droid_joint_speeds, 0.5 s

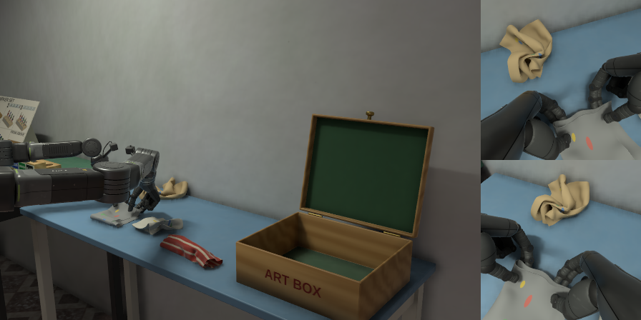R joints 92 18 -85 54 94 -62 43, 655 -35 31, -39 44 -81, 91 7 -40, 13, tips 15 33 124, 22 62 124, 6 60 125, -10 41 64, -21 39 59. L joints 89 19 -78 54 89 -66 42, 656 50 30, -40 -43 -81, -91 7 41, 12, tips 15 -34 123, 24 -61 125, 6 -60 125, -10 -41 65, -21 -39 60. Torso joints 175. Base. Camera -372 -1360 615, 75 62 -25, 64 -77 -1

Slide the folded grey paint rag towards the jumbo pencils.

[0.11, -0.04, 0.00, -0.08, 0.07, -0.09, -0.03, 0.69, 0.000, -0.022, 0.001, 0.001, 0.022, 0.001, 0.000, 0.022, 0.000, 0.000, -0.002, 0.004, 0.000, 0.000, 0.000, 0.10, -0.04, 0.04, -0.08, 0.03, -0.10, -0.02, 0.68, 0.000, 0.023, 0.001, 0.000, -0.023, 0.001, -0.001, -0.023, 0.000, 0.000, 0.000, 0.003, 0.000, 0.000, 0.000, -0.001, 0.000, 0.000, 0.000]
